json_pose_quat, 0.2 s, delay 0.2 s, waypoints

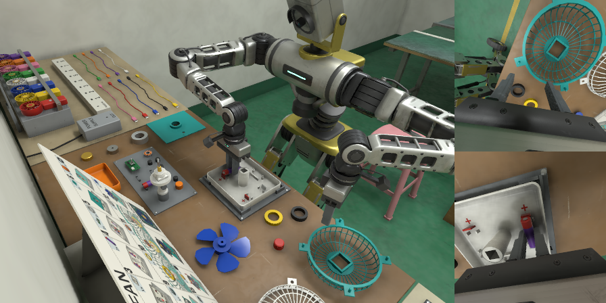R 340 -17 32, 1 1 -100, 1 -100 -1, 17. L 286 324 100, 0 0 -100, 96 27 0, 64. Base. Camera 845 585 718, -49 -61 -62, -79 61 2
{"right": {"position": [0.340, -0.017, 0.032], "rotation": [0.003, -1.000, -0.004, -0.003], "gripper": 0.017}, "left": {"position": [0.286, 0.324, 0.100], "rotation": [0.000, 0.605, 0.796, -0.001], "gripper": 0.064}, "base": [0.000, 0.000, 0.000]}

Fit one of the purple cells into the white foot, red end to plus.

{"right": {"position": [0.340, -0.017, 0.022], "rotation": [0.002, -1.000, 0.000, 0.001], "gripper": 0.000}, "left": {"rotation": [0.001, 0.607, 0.795, -0.001]}}
